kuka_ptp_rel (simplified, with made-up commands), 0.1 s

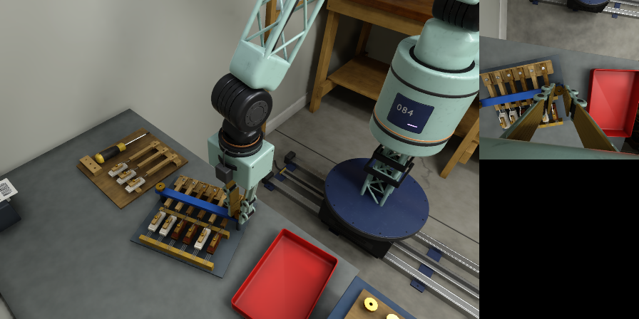R joints 12 51 97 0 31 169, 833 -166 91, 0 0 -100, 0 100 0, 23. Torso joints 148. Base. Camera 1205 155 785, -53 -46 -72, -66 75 1

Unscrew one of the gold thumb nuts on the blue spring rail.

PTP_REL {A1 0.01, A2 0.00, A3 0.01, A4 0.13, A5 -0.03, A6 -7.06}
GRIP(13.9)
